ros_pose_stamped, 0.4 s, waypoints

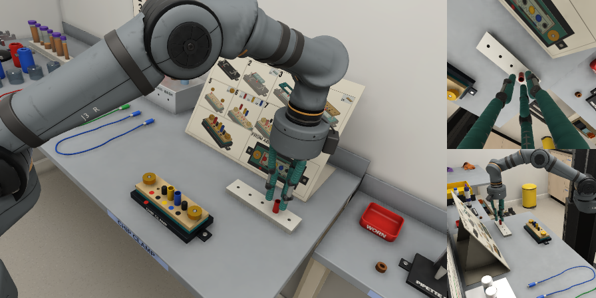R 169 -579 57, 0 0 -100, 35 -94 0, 27. Base. Camera -195 -233 502, 72 -39 -57, -40 -91 10
pose: {position: {x: 0.1688, y: -0.5786, z: 0.0572}, orientation: {x: -0.984, y: -0.180, z: -0.001, w: 0.001}}
gripper: {position: 0.0270}
base: {forward: 0.0000, left: 0.0000, turn_left: 0.000}

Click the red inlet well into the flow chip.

pose: {position: {x: 0.1688, y: -0.5786, z: 0.0502}, orientation: {x: -0.984, y: -0.180, z: -0.001, w: 0.000}}
